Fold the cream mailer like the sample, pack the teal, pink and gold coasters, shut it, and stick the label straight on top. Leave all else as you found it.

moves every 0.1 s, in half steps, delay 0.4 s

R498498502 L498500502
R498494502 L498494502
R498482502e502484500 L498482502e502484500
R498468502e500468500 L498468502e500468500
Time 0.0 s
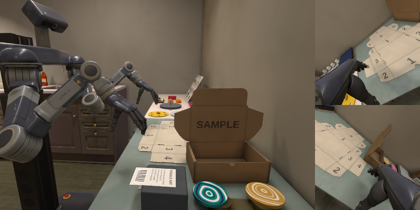C512 R473551405500600500600500495096t515488623i521606624m504606625r487607622l472604602e398549370 L483548517500600500400500505096t515512623i521394624m504394625r487393622l472396602e415541477

R498454502e502458500 L498456504e502458500
R498448502e506454500 L498450504e504454500
R498450502e504454500 L498452502e504454500
R498454502e502456500 L498454502e502456500
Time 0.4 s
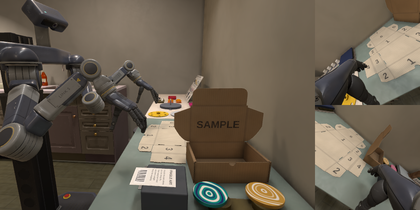C512 R473547405500600500600500495096t515488623i521606624m504606625r487607622l472604602e398546370 L483544517500600500400500505096t515512623i521394624m504394625r487393622l472396602e415537477

R498458502e500458500 L498458502e500460502
R498458502e500458500 L498458502e500460502
R498456502e502458500 L498458502e500458500
R498458502e502458500 L498458502e500458500
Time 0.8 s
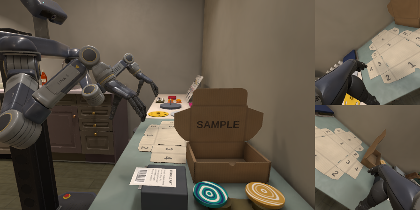C512 R472537405500600500600500495096t515488623i521606624m504606625r487607622l472604602e399536370 L483534517500600500400500505096t515512623i521394624m504394625r487393622l472396602e415527477

R498460504e500460500 L498460502e500460500
R498468502e496466502 L498470502e496466502
R498482502e494478504 L498484502e494478502
hold
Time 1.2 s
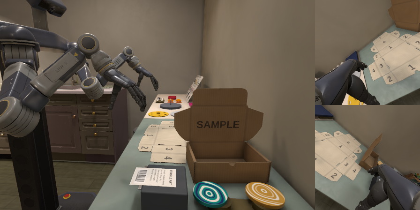C512 R473528405500600500600500495096t515488623i521606624m504606625r487607622l472604602e399526370 L483525517500600500400500505096t515512623i521394624m504394625r487393622l472396602e415518477

hold
hold
hold
hold
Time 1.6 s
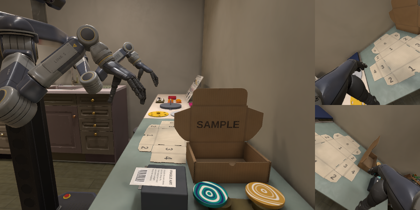C512 R472524405500600500600500495096t515488623i521606624m504606625r487607622l472604602e398522370 L483521517500600500400500505096t515512623i521394624m504394625r487393622l472396602e414514477

Lm500502500
Li498500500m500519499r500511501l500502501
Li496500500m500544485r500542494l502524507
Li495500500m501555462r502564467l506554496
Lm502542456r503552448l507561468
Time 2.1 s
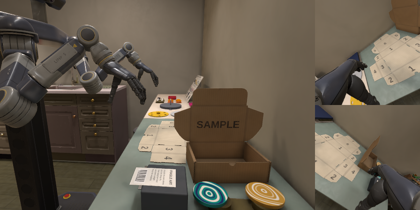C512 R473524405500600500600500495096t515488623i521606624m504606625r487607622l472604602e398522370 L483521517500600500400500505096t515512623i521394624m504394625r487393622l472396602e414514477

Li498500500m502518468r502524456l504538454
Ll502512463
Lm501501494r500500495l500500483
Lm500500496r500499495
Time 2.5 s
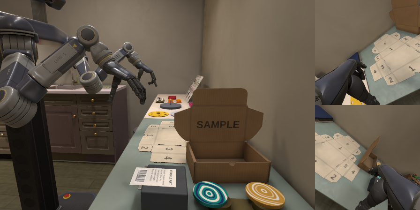C512 R473524405500600500600500495096t515488623i521606624m504606625r487607622l472604602e398522370 L483521517500600500400500505076t515512623i517395624m505447600r488449604l476436606e414514477

Rm500498500 Lr500500498
Ri498500500m500481499r500489501l500498501 Lm500500498r500500498
Ri496500500m500456485r500458494l502476507 Lr500500498
Ri495500500m502444462r502436467l506446496 Lr500500498
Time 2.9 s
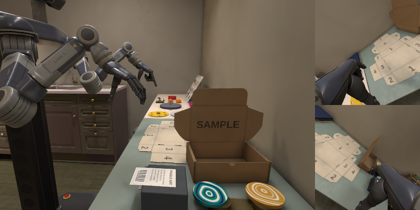C512 R473524405500600500600500495096t515488623i521606624m504606625r487607622l472604602e398522370 L483521517500600500400500505072t515512623i516395624m506456576r490460569l478461561e414514477

Rm502458456r503448447l507439468
Ri498500500m502482468r502476456l504462454
Rl502488463
Rm500499494l500500483
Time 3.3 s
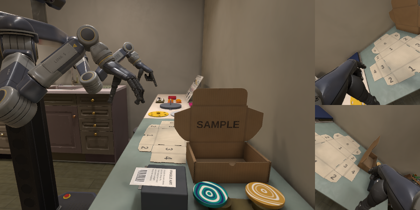C512 R473524405500600500600500495086t515488623i518605624m504573618r487578620l473590608e398522370 L483521517500600500400500505072t515512623i516394624m506456574r490460567l478461560e414514477

Rm500500496r500501495l501500494
Rr500501496 L498498504
Rm500500498 L500496504502502498500
L502494502506504498500
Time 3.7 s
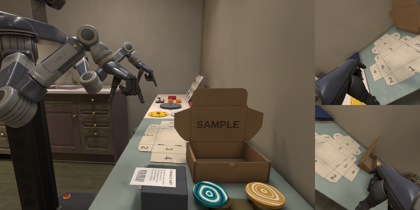C512 R472524405500600500600500495072t515488623i516605624m506544578r490539570l478539562e398522370 L483521517500600500400500505072t515512623i516394624m506456574r490460566l478461560e414514477

L504494502510508499500
L506490502514510497500e505514512
L506488500516512495500e505520518
L508488499520516495500e503520518
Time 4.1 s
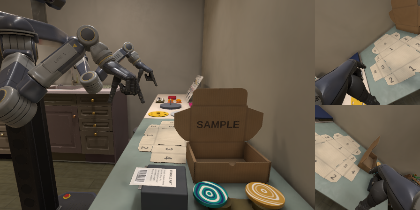C512 R473524405500600500600500495072t515488623i516605624m506544574r490540567l479539559e398522370 L483520517500600502400500506072t515512623i516394624m506456574r490460566l478461560e415514477

L510486497524520496500e503520518
R498498502 L510486497530522496500e504524522
L510488495534526497500e504526524
L511490489536528499500e502528528
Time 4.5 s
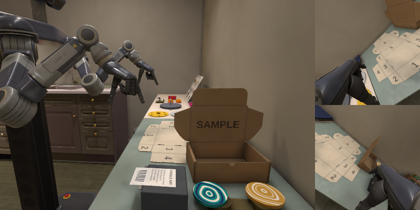C512 R473524405500600500600500495072t515488623i516605624m506544574r490540567l479539559e398522370 L485518517503599513401501514072t515512623i516394624m506456574r490460566l478461560e415516479

L511492485540530499500e502528532
L509496483544532501500e499530534
L508502479546534501500e499532536
L506508472548538504500e497532538
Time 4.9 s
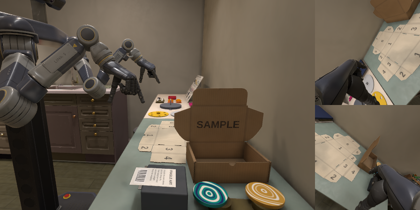C512 R473524405500600500600500495072t515488623i516605624m506544574r490540567l479539559e398522370 L489515516511592538406497534072t515512623i516394624m506456574r490460566l478461560e416523485

L506514470550540506500e497532542
L509516467546540505500e501528544
L517516461536538501500e506524549
L527514458524538496500e514516553
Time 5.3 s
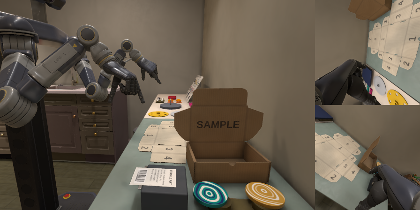C512 R473524405500600500600500495072t515488623i516605624m506544574r490540567l479539559e398522370 L491515512522574563418479553072t515512623i516394624m506456574r490460566l478461560e415530493

L533514454510536495500e520510560
L532520452500536496500e523506566
L526530452496536498500e523506570
L517544455494536504500e517506571
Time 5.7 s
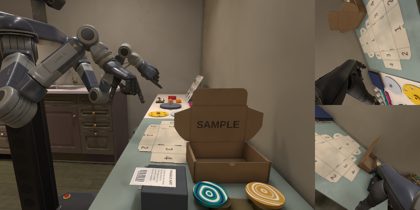C512 R473524405500600500600500495072t515488623i516605624m506544574r490540567l479539559e398522370 L496517503542554573436461566072t515512623i516394624m506456574r490460566l478461560e416535503

L507558458491534509500e513504571
L497566462489530513500e509502573
L491560461483528513500e511496573
L491536459477526508500e517486573
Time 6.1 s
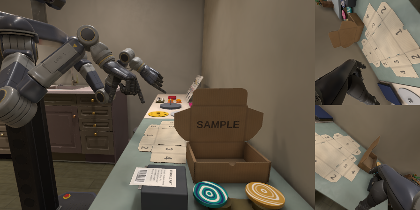C512 R473524405500600500600500495072t515488623i516605624m506544574r490540567l479539559e398522370 L503523493558553561452461579072t515512623i516394624m506456574r490460566l478461560e420536514

L493506457470524504500e525472574
L495484458466522503500e529460574
L491478465464518505500e528452576
L484486477465514511500e522448580
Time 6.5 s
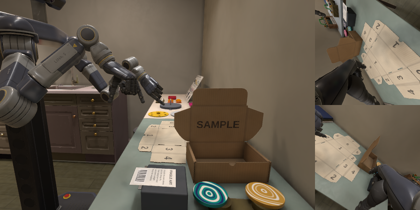C512 R473524405500600500600500495072t515488623i516605624m506544574r490540567l479539559e398522370 L502537482566564539477467592072t515512623i516394624m506456574r490460566l478461560e423535533

L479498490467508516500e516446581
L474508504470504522500e508446581
L471518518472500526500e498448576
L470524528474494528500e493448572
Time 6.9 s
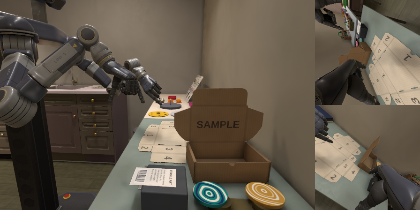C512 R473524405500600500600500495072t515488623i516605624m506544574r490540567l479539559e398522370 L501536474567573517490487599072t515512623i516394624m506456574r490460566l478461560e427529546

L471528536478488530500e487450567
L473530542480486531500e484452559
L475530546482484531500e480454555
L476530548484480531500e478458549
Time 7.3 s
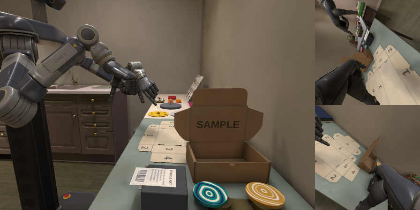C512 R473524405500600500600500495072t515488623i516605624m506544574r490540567l479539559e398522370 L495540475553585499491507599072t515512623i516394624m506456574r490460566l478461560e429518563

L478528551484478529500e479460543
L482526549486478525500e477466538
L485522545488480521500e480472531
L485518539491482519500e482474525
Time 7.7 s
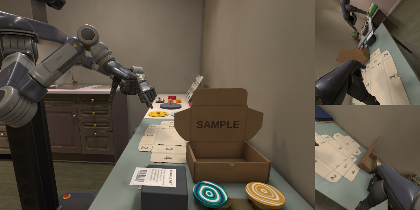C512 R473524405500600500600500495072t515488623i516605624m506544574r490540567l479539559e398522370 L488548485531595490475518595072t515512623i516394624m506456574r490460566l478461560e423505579

L487516535493484516500e485480519
L492512529495486512500e489484513
L492508521495490510500e491490509
L495504512498494506500e498492504
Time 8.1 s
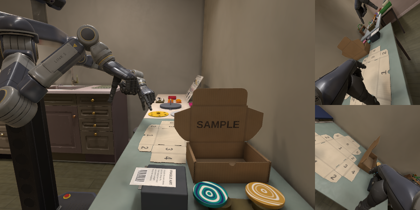C512 R473524405500600500600500495072t515488623i516605624m506544574r490540567l479539559e398522370 L485553494518597485459521589072t515512623i516394624m506456574r490460566l478461560e419500585

L498502506
hold
hold
hold
